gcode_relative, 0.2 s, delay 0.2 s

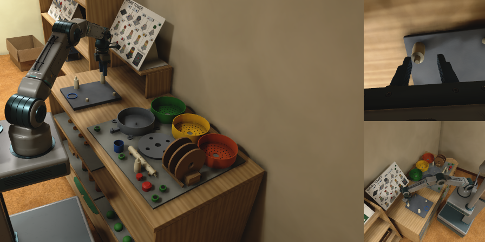R 502 505 98, 0 1 -100, 7 -100 -1, 44. Camera 21 -1099 942, 45 69 -57, 87 -48 11

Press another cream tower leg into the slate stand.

G91 G1 X-5.6 Y-45.6 Z11.3 A0.1 B-0.1 C1.1 S44.0
